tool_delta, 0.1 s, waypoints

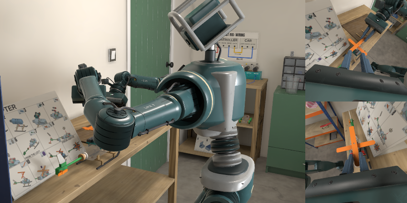R -192 400 1319, -31 70 -64, -90 1 44, 17. L -217 303 1157, -9 63 77, 99 -1 13, 27. Base. Camera 1423, 0 24 97, 100 -2 0

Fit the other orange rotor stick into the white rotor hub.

R496499507500500500495 L500500500501500500500 B500500500
